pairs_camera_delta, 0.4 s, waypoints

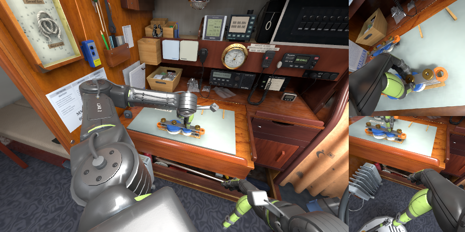R 154 260 419, -51 64 57, 29 -50 82, 96, tips 15 -12 123, 21 106 124, 4 106 125, -13 107 122, -28 104 102. L 63 41 684, 0 77 64, -4 64 -77, 15, tips 19 -32 124, 24 -64 125, 5 -59 124, -10 -42 56, -22 -41 51. Base. Head 59 38. Camera 528, 0 -78 -62

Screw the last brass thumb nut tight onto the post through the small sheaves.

R: position x=+0 y=+0 z=+0 rotation rx=+0.0 ry=+0.0 rz=+0.0 | L: position x=+1 y=-1 z=-1 rotation rx=+0.0 ry=+1.9 rz=+1.3 grip=-15 thumb thumb_x=-1 thumb_y=-32 thumb_z=-15 index index_x=-3 index_y=+19 index_z=-7 middle middle_x=+0 middle_y=+13 middle_z=-7 ring ring_x=-1 ring_y=-1 ring_z=-1 little little_x=+0 little_y=-1 little_z=+0 | base forward=+0 left=+0 turn_left=+0.0
